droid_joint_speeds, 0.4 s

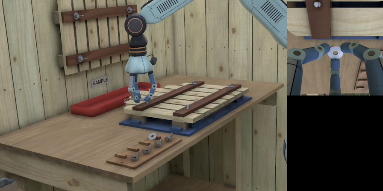R joints -22 25 84 -4 61 -119, 491 200 107, 0 0 -100, -79 61 1, 22, tips 0 -19 146, 17 10 147, -16 10 146. Torso joints 167. Base. Camera -211 1445 467, 47 -85 -24, -88 -47 -6

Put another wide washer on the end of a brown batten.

[0.29, 0.00, 0.02, 0.08, -0.04, -0.32, 0.95, 0.000, 0.000, 0.000, 0.000, 0.000, 0.000, 0.000, 0.000, 0.000, 0.000, 0.000, 0.000, 0.000]
